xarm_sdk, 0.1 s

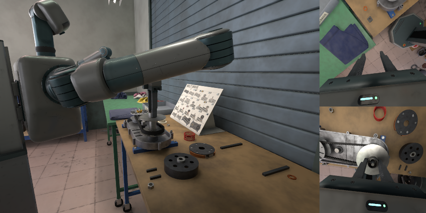R 430 -191 986, 0 0 -100, -39 -92 0, 42. L 487 380 1065, 0 0 -100, -80 -60 0, 56. Base. Camera -74 -775 1188, 67 71 -21, 73 -69 -1
right.set_servo_cartesian([430.3, -190.9, 986.0, 180.0, 0.2, -23.0])
right.set_gripper_position(277)
left.set_servo_cartesian([486.7, 380.1, 1065.0, -179.9, 0.1, -53.3])
left.set_gripper_position(371)
base.move(0.0, 0.0, 0.0)

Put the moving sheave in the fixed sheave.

right.set_servo_cartesian([430.7, -191.0, 983.6, 180.1, 0.1, -23.0])
right.set_gripper_position(8)
left.set_servo_cartesian([486.7, 379.9, 1065.0, -179.9, 0.1, -53.3])
